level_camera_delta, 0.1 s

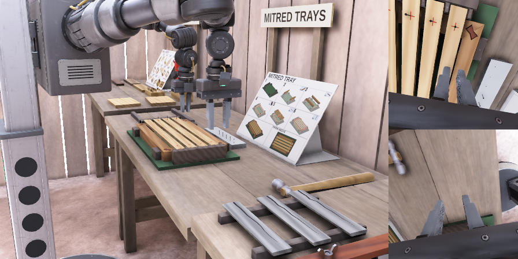R 65 247 976, 1 100 0, -94 0 -33, 32. L -37 320 1517, -2 100 1, 93 2 37, 13. Base. Camera 434, 0 26 97, 100 0 0

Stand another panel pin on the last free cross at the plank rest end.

R500500500 L554504483500500499500 B500500500
